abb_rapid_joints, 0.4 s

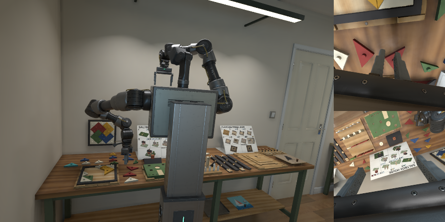R joints 162 -11 -120 83 -44 75 -162, 382 65 1452, 0 0 -100, 0 100 0, 110. L joints 71 50 -116 126 -61 -33 59, 312 305 867, 0 -2 -100, 98 -20 0, 20. Torso joints 863. Base. Camera -903 260 1434, 97 -18 -14, -17 -98 8
T_ROB_R: MoveAbsJ [162.4,-11.0,-119.7,82.5,-43.7,75.4,-162.4], vmax, fine, tool0;
T_ROB_R: g_MoveTo 110.0;
T_ROB_L: MoveAbsJ [71.1,49.7,-116.2,126.3,-60.7,-32.7,58.8], vmax, fine, tool0;
T_ROB_L: g_MoveTo 19.7;
Set_torso [862.6];
Set_base [0.0,0.0,0.0];

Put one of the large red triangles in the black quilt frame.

T_ROB_R: MoveAbsJ [162.4,-11.1,-119.7,82.3,-43.7,75.5,-162.4], vmax, fine, tool0;
T_ROB_L: MoveAbsJ [70.1,39.5,-117.0,121.9,-62.2,-33.5,65.4], vmax, fine, tool0;
